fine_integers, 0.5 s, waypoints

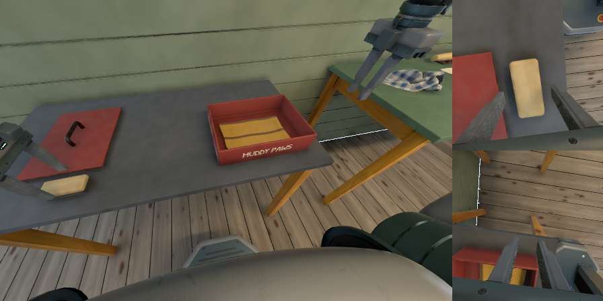R 480 -502 201, 0 0 -100, -100 -4 0, 34. L 415 439 61, 0 0 -100, -100 -6 0, 84. Base. Camera 127 -14 459, 61 -11 -79, -18 -98 0
47951,-50153,20108,22610,-21795,12,3376,41485,43916,6106,-22804,21575,72,8405,0,0,0

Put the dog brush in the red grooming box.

47954,-50147,20111,22619,-21793,27,3376,41456,43936,2518,-22807,21576,80,8405,4,15,2
